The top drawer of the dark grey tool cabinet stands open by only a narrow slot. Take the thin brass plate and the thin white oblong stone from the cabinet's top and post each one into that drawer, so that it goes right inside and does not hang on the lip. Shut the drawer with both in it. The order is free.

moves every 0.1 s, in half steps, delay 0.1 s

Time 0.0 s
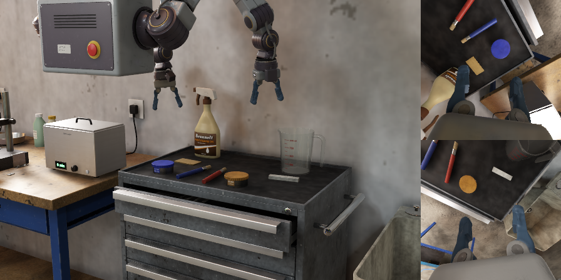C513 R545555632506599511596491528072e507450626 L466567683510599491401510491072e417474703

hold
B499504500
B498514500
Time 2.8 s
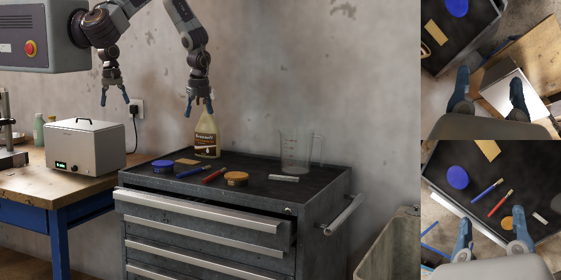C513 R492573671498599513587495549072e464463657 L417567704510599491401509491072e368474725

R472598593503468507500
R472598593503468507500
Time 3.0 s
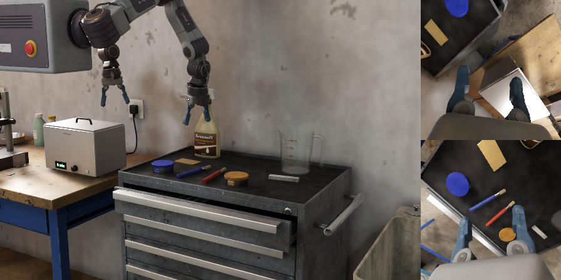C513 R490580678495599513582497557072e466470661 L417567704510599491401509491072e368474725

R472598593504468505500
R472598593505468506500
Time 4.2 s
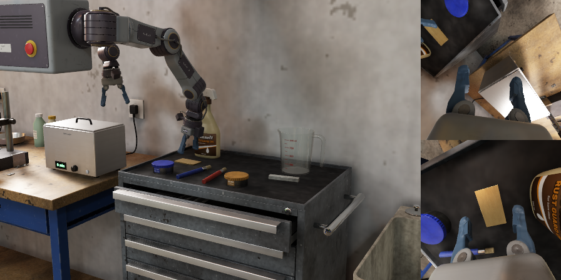C513 R481611708483598512560500580072e465510670 L417567704510599491401510491072e368474725

hold
hold
hold
R502500501
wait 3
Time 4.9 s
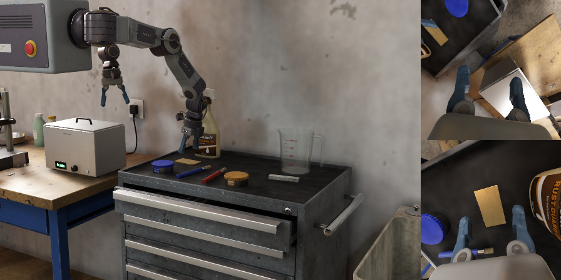C513 R482611708483598513560500580072e465511670 L417567704510599491401510491072e368474725

R500508500500500500496
R498518499500498500489
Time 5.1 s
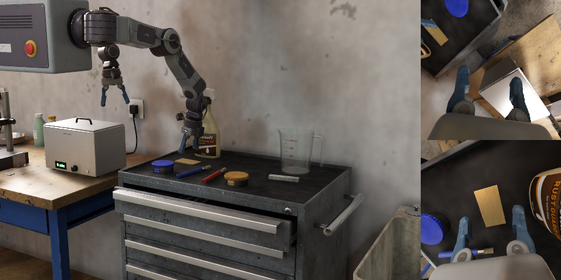C513 R482611708483598513560500580072e465511670 L417567704510599491401510491072e368474725

R496534499
R493546500500498500493
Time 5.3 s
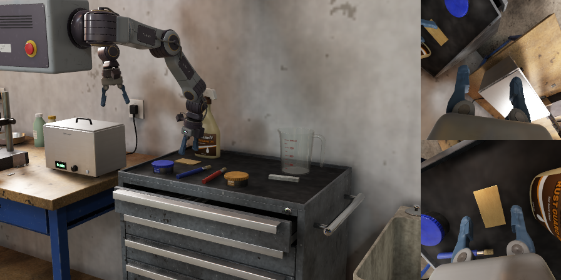C513 R482613708483598513559500581063e465512670 L417567704510599491401510491072e368474725

R494548501
R496542502
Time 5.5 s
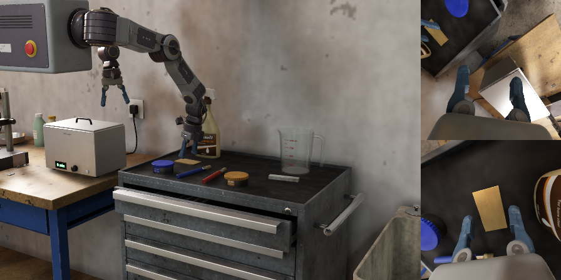C513 R481617708483598512559500581060e464515669 L417567704510599491401509491072e368474725

R499530502
R500520500
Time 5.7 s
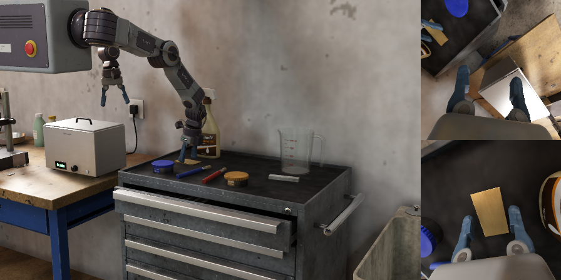C513 R481620708483598512559500581060e464520668 L417567704510599491401509491072e368474725

hold
hold
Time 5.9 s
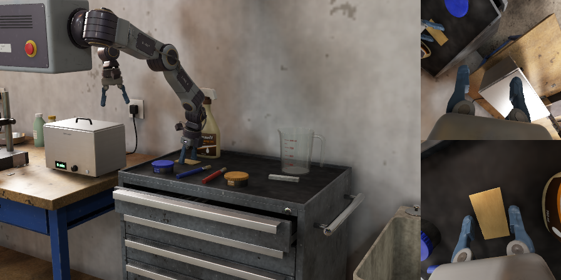C513 R481621708483598512559500581060e463523667 L417567704510599491401510491072e368474725

R500504500500500500490
R500504500500500500490
R500504500500500500490
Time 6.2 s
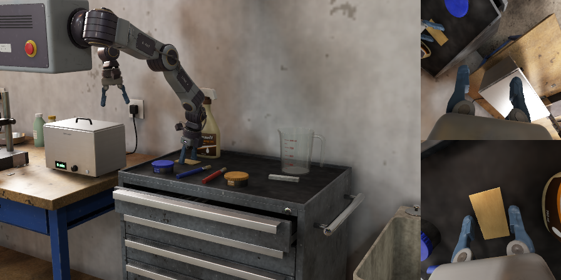C513 R481621708483598512559500581060e463523667 L417567704510599491401510491072e368474725

hold
R499506497500500500460
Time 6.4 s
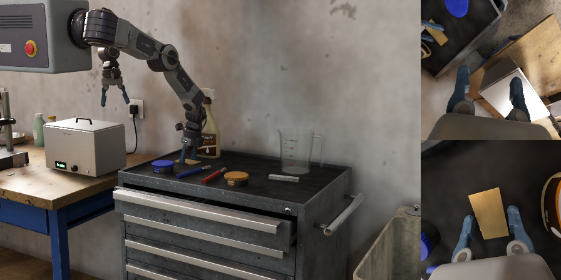C513 R481621709483598512559500581056e463523667 L417567704510599491401510491072e368474725

R499506497500500500460
R499506497500500500490
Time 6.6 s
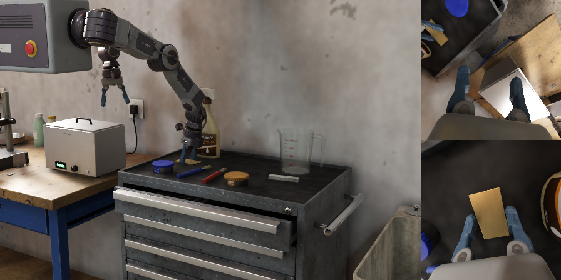C513 R481621708483598512559500581051e463523667 L417567704510599491401510491072e368474725

R498506499500500500490
R497506498500500500490
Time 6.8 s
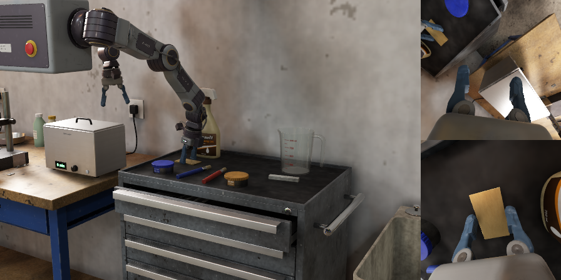C513 R481621709483598512559500581049e463523667 L417567704510599491401510491072e368474725

R497506498500500500490
R497506498500500500490
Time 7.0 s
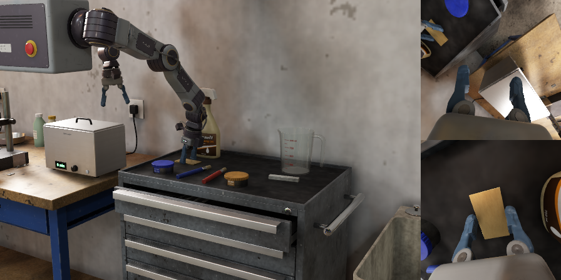C513 R481621709483598512559500581049e463523667 L417567704510599491401510491072e368474725

hold
hold
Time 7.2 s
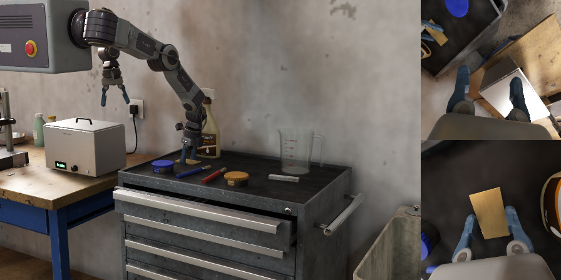C513 R481621709483598512559500581048e463523667 L417567704510599491401510491072e368474725

hold
R498502496
R499496494500502500500
R501486488500508500500
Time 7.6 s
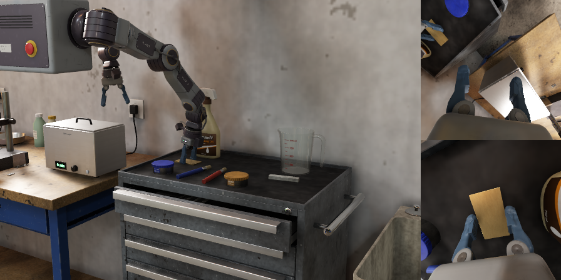C513 R481621708483598513559500581048e463523667 L417567704510599491401510491072e368474725

R505474479500514500500
R511464464500524500500
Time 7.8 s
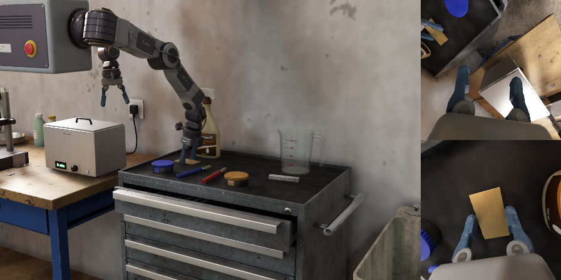C513 R481620707483598513560500580048e464521667 L417567704510599491401509491072e368474725

R515460447498532499500e520422509
R518468428497540501500e524432500
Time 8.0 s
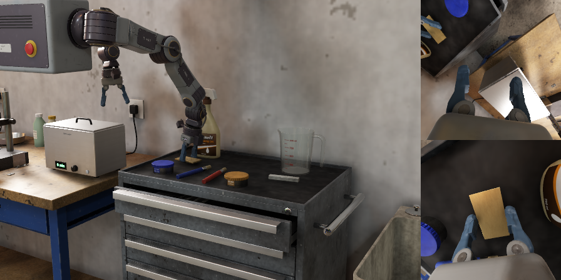C513 R482618705484598514565499576048e465516668 L417567704510599491401510491072e368474725

R522478415499546502500
R525488408499548502500
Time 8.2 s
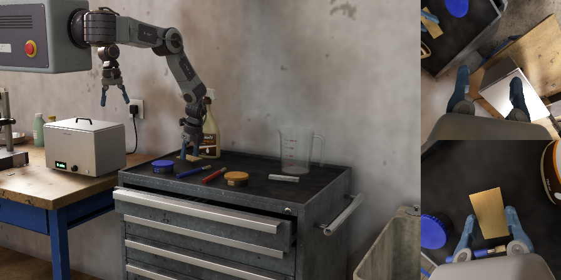C513 R483615699486598515573500568048e467510668 L417567704510599491401510491072e368474725

R525494403500550500500
R525498403500550500500
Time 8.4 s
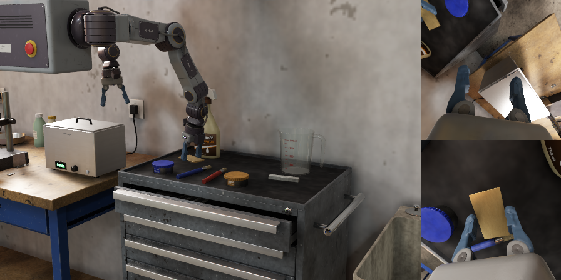C513 R485614692488598517581500558048e469506667 L417567704510599491401510491072e368474725

R525498401500552500500
R525500401499552502500
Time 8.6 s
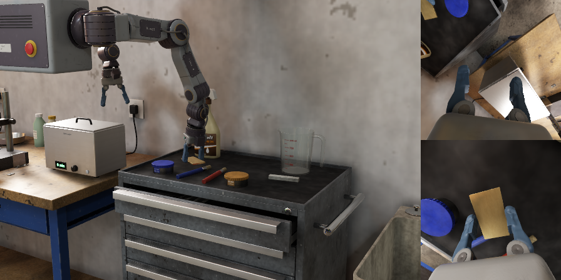C513 R487614684491598519589500546048e472504664 L417567704510599491401510491072e368474725

R526500399499552502500
R526500399500550500500
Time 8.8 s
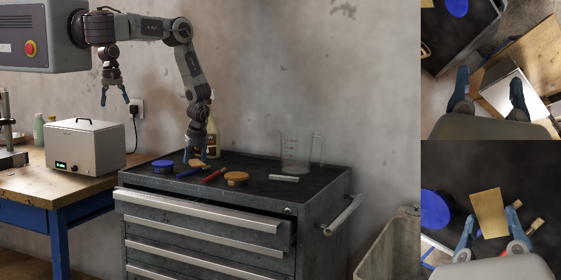C513 R489614677493598520594500533048e476502660 L417567704510599491401510491072e368474725

R526500399500552500500
R525498401500552500500e533494445
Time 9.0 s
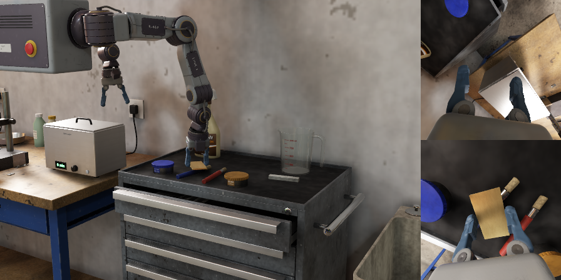C513 R491614669496598521598500520048e479501656 L417567704510599491401510491072e368474725

R526498402500554500500
R526500399498552499500
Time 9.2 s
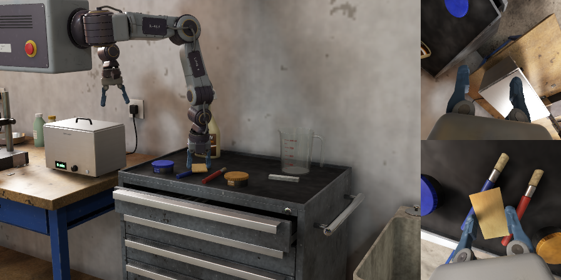C513 R493614661499598521600500506048e482501651 L417567704510599491401510491072e368474725

R526500399498552499500
R526500399500552500500
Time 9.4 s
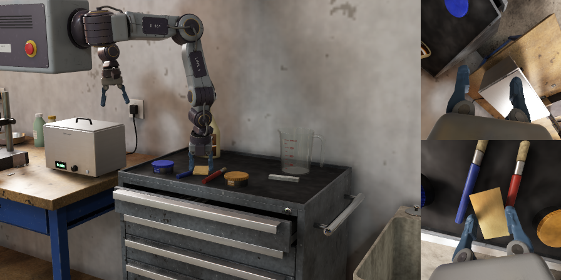C513 R495614653502598521600500491048e484500647 L417567704510599491401510491072e368474725

R526500402500552500500
R523504407500550500500
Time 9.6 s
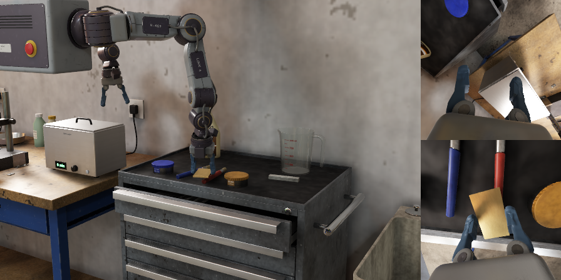C513 R497614645505598520597500477048e486500642 L417567704510599491401510491072e368474725

R521510417500544500500
R517516429500536500500
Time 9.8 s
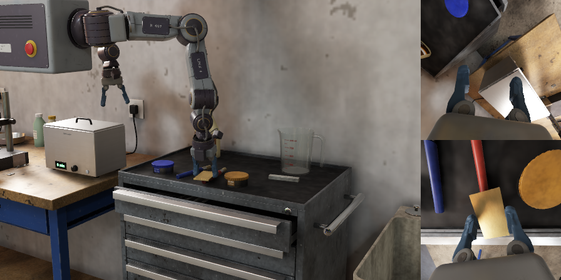C513 R499614638508598520593500464048e488501636 L417567704510599491401510491072e368474725

R514522444500528500500
R510520461498520499500
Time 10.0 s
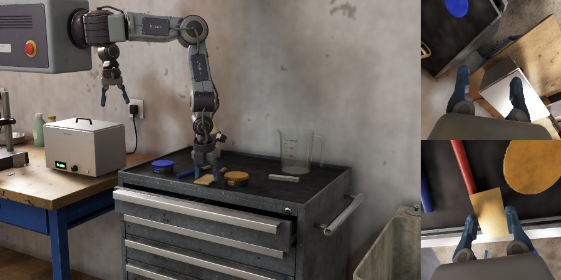C513 R500616632509598519589500455048e489502631 L417567704510599491401510491072e368474725

R507518476500514500514
hold
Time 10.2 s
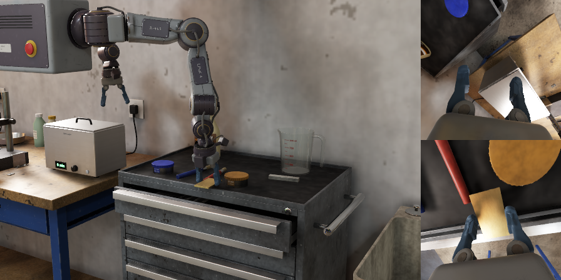C513 R501618629510598518587500450048e489504629 L417567704510599491401510491072e368474725

R503504492500504500500
hold
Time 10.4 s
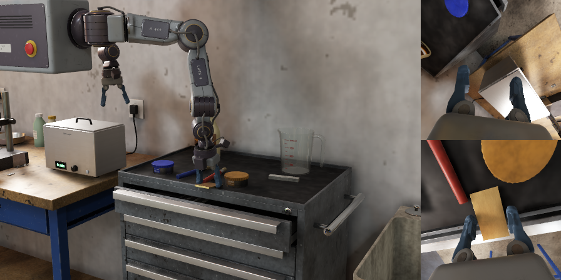C513 R501618628511598518586500448057e489505628 L417567704510599491401510491072e368474725

R500500500
hold
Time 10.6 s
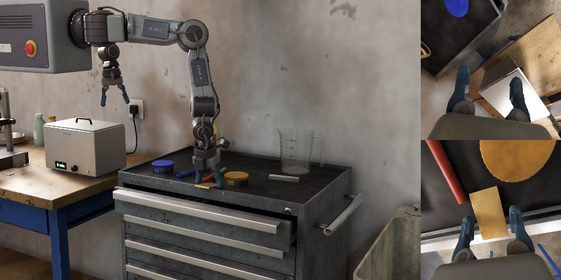C513 R501619628511598518585500448062e489505627 L417567704510599491401510491072e368474725

hold
R498500499504500498500
R498500496509500494500
R492500490518500491500
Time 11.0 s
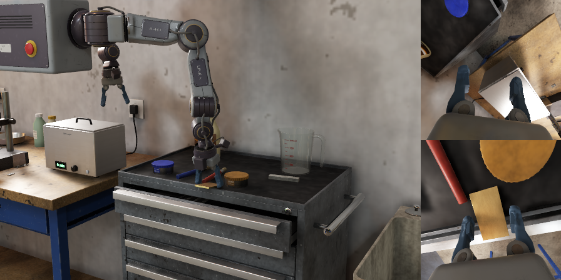C513 R501618628511598519585500448062e489505627 L417567704510599491401510491072e368474725

R489498485527500485500
R486498481535500481500e497534437
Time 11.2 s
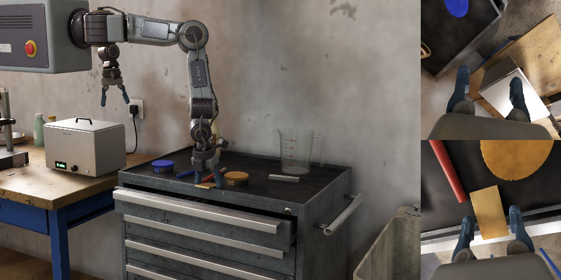C513 R500619627514596523585500448062e489506625 L417567704510599491401510491072e368474725

R489496480540500477500
R492498480543500473500
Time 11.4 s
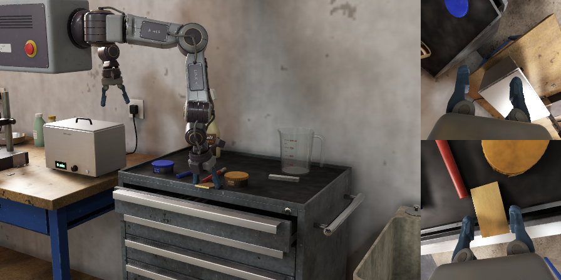C513 R499618626519593532586501448062e489508621 L417567704510599491401510491072e368474725

R494500481544500472500
R495500482543500473500
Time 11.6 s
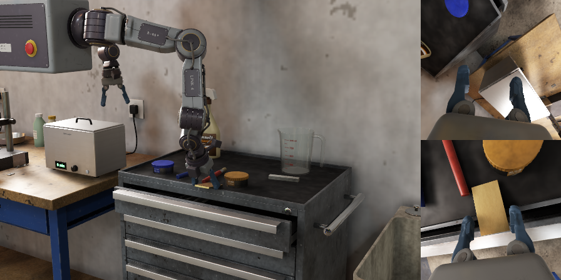C513 R498619625525587542586501449062e488512616 L417567704510599491401510491072e368474725

R497500486540502474500
R496500488532502481500
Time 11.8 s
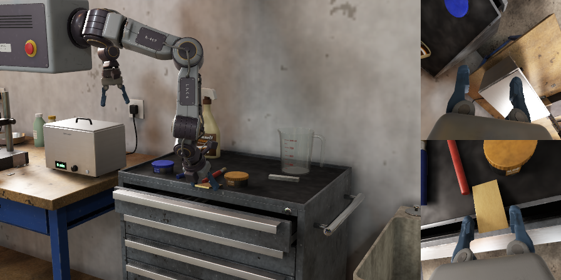C513 R498619624531580552586500449062e486518611 L417567704510599491401509491072e368474725

R497500491525502485500
R496500495516500491500
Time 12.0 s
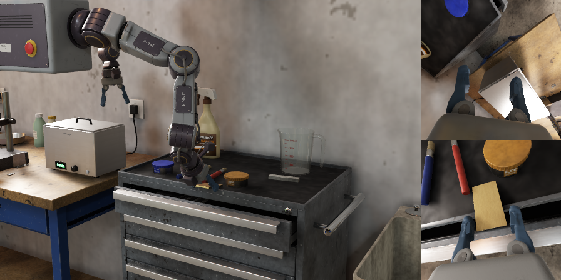C513 R498619623535573558585500448062e484524608 L417567704510599491401509491072e368474725

hold
hold
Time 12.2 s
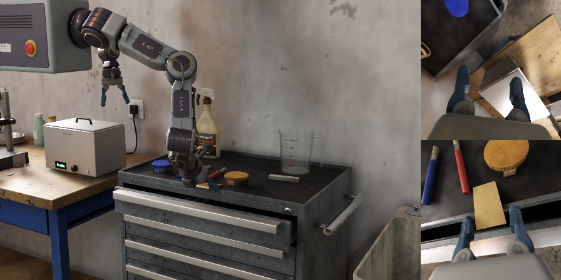C513 R498619623537570561585500448062e482528606 L417567704510599491401509491072e368474725

hold
hold
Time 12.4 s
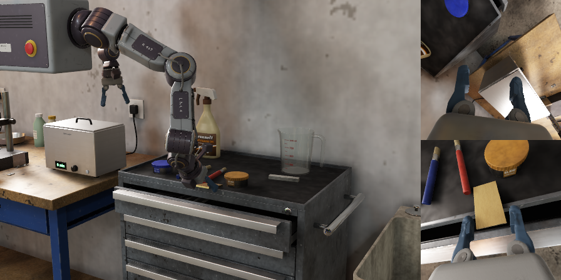C513 R498619622537569562585500448062e481529606 L417567704510599491401510491072e368474725

R500500500500500500460
R500500500500500500460
R500500500500500500460
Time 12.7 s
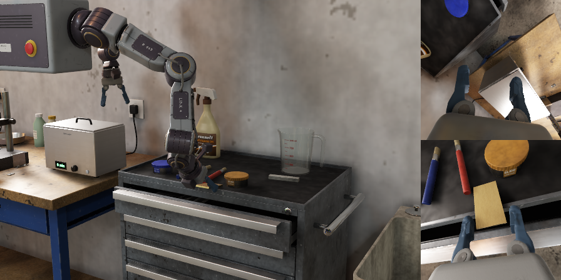C513 R498619623537569562585500448062e481529606 L417567704510599491401510491072e368474725

R500500500500500500460
R500500500500500500460
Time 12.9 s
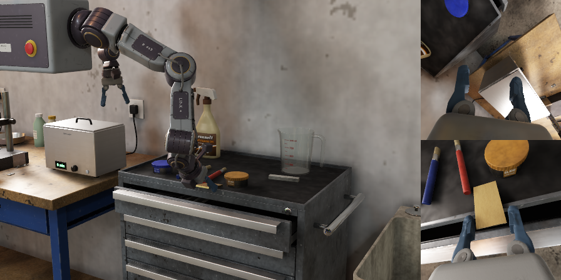C513 R498619622537569562585500448054e481529606 L417567704510599491401510491072e368474725

R500500500500500500490
R500500500500500500490
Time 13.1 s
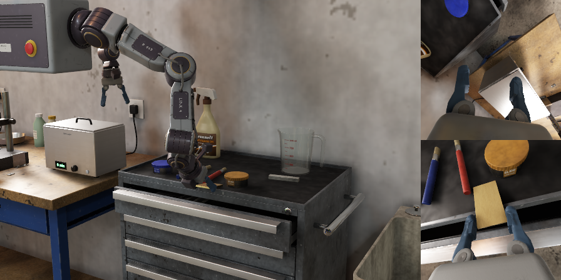C513 R498619623537569562585500448050e481529606 L417567704510599491401510491072e368474725

R500500500500500500490
hold
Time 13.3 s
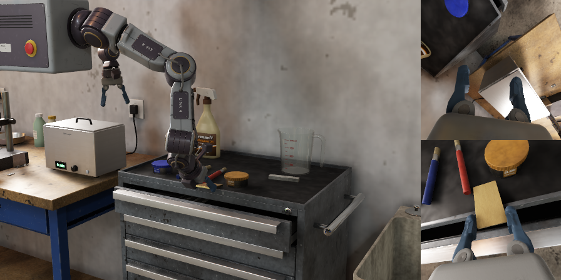C513 R498619622537569562585500448050e481529606 L417567704510599491401510491072e368474725

R501496498495500504500
R499490497488500506500
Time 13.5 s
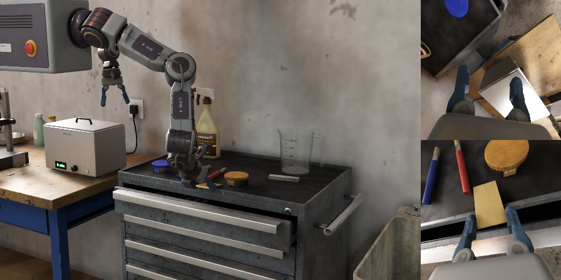C513 R498619623537569562585500448049e481529606 L417567704510599491401510491072e368474725

R499478494478500511500
R495468489469500517500
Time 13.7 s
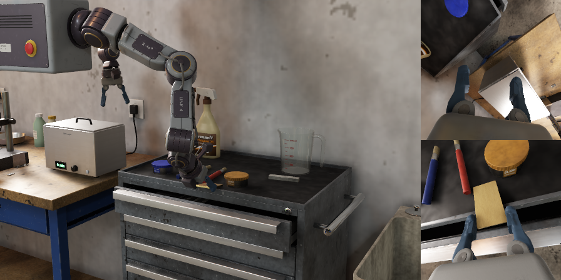C513 R498618622536571560585500448049e482527606 L417567704510599491401510491072e368474725

R490462486464500524500
R484458481460500526500
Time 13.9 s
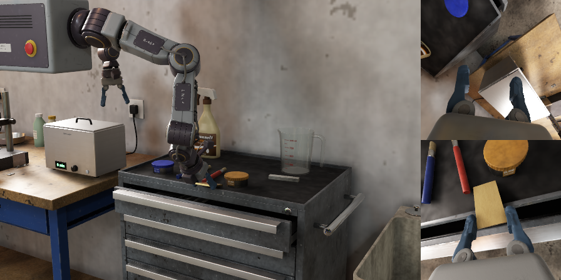C513 R498617622534577554586499448049e485520607 L417567704510599491401510491072e368474725

R477456474459500528500
R477456467457500527500
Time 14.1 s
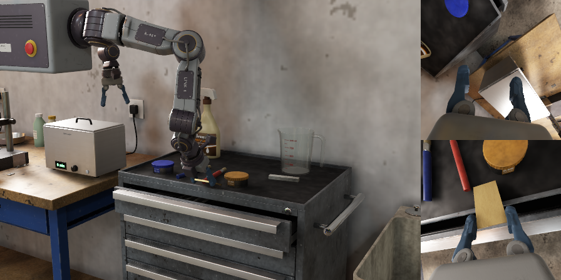C513 R497613621528584546586500448049e488511608 L417567704510599491401510491072e368474725

R481466458460500523500
R483480454465500519500
